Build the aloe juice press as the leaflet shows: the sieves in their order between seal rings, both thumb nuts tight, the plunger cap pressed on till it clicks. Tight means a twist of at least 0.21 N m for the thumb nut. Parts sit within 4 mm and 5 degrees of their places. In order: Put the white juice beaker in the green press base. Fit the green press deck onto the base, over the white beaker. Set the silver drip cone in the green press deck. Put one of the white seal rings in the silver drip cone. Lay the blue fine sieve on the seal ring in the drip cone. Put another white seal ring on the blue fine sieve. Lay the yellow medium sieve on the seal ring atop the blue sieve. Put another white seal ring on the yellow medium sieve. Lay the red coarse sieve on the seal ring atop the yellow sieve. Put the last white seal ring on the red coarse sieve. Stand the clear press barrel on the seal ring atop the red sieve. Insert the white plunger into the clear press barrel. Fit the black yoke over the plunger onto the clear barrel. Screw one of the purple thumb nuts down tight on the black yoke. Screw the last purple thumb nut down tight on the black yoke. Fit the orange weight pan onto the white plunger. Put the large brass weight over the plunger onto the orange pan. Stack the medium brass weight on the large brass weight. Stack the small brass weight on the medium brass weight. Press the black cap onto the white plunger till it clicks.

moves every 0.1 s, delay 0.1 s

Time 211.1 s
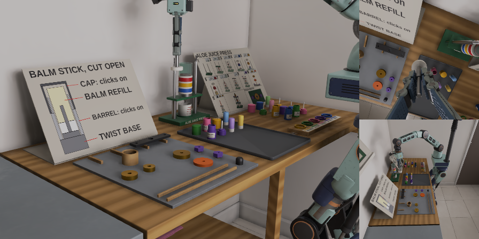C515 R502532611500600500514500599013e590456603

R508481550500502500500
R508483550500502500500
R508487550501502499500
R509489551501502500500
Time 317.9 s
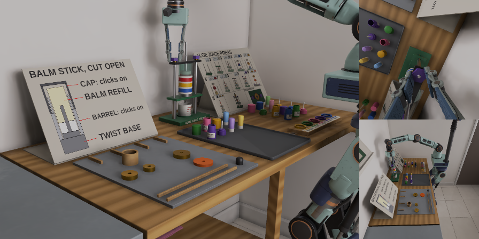C515 R500543648500600500402500520027e585473627

R500500500499552500500
R500500500500550499500
R500500500500551499500
R500500500499552500500
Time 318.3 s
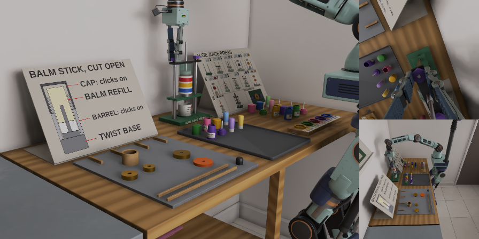C515 R500544648500600500445500583027e585473625

R500500500499551500500
R500500500500551500500
R500500500500552500500
R500500500499552500500e499500500
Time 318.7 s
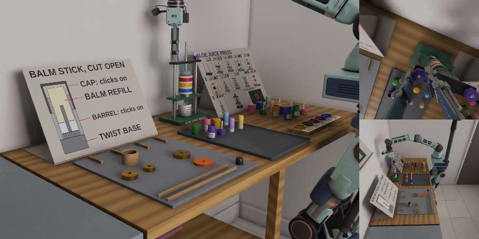C515 R500544648500600500520500598027e584472623

R500500500499551500500
R500500500499552500500
R500500500499551500500
R500500500499550500500
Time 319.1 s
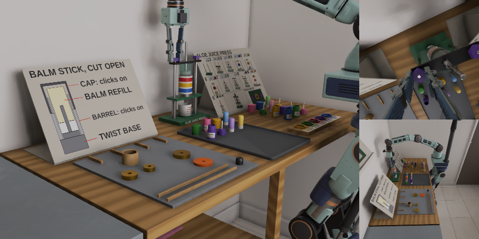C515 R500544648500600500584500555027e584472622

R500500500499551500500
R500500500500551500500
R500500500500551500500
R500500500500552500500
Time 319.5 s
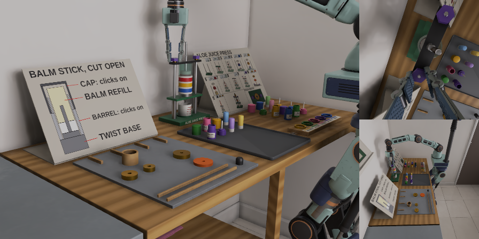C515 R500544648500600500598500481027e583471620

R500500500499552500500
R500500500499547500500
R500500500500530500500
R500500500500512500500
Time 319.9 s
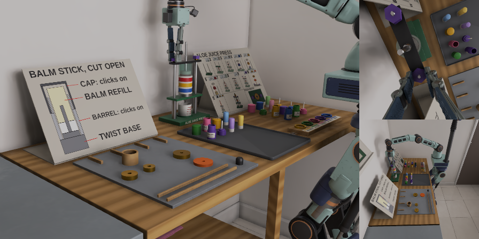C515 R500544648500600500562500421027e583471619

hold
hold
R500500500500501500515
R500500500500501500511
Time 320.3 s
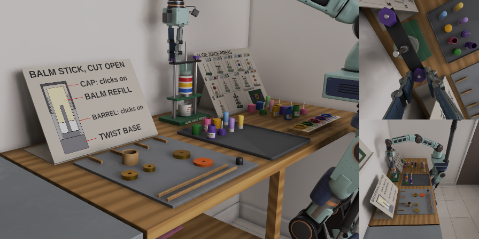C515 R500544648500600500559500419028e583471618

hold
hold
R500499500
R500489499
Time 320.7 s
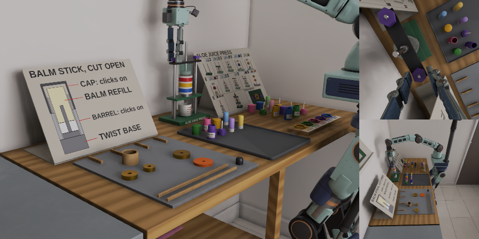C515 R500544648500600500558500418039e583471618

R501478495500499500500
R504476482500496500500
R507481468500493499500
R508490456500490499500
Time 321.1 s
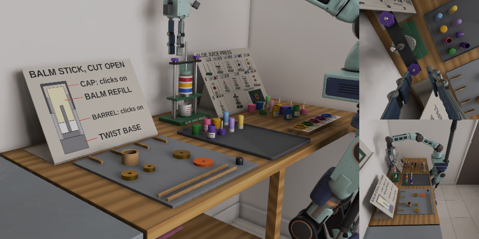C515 R501535643500600500561500421039e584467616

R509501450500489500531
R510508447500488500500
R510512447500487500500e512479481
R509515448500486500500
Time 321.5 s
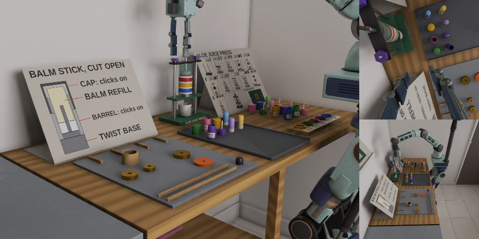C515 R505536621500600500574500433055e590454606

R510517449500485500500
R510519449500485500500
R509520450500485499500
R509522451499485499500
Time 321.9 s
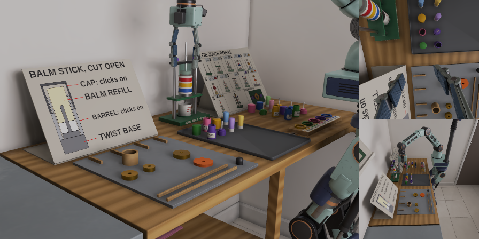C515 R509544598500600501587501451070e594448598

R509523451499485500500
R509524452500484500500
R509524452500485500500
R509526453499485500500
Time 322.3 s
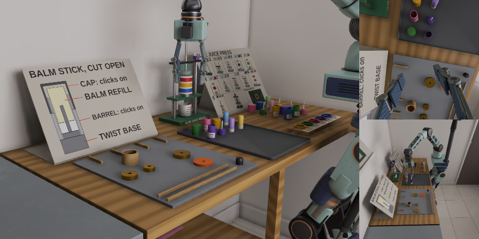C515 R513554577500600501596500473070e593449590

R509527454499485500500
R509529455500485500500
R508529455500486500500
R508530456500486501500
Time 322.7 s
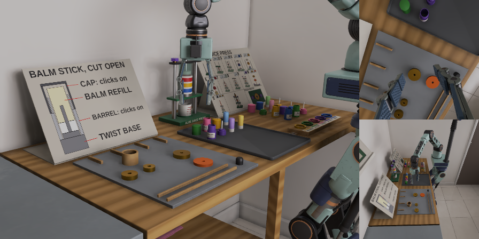C515 R517567556501600500600499496070e590453582

R508533458500487501500
R508536459499488500500
R506537463499489500500e488525484
R506537470500490500500
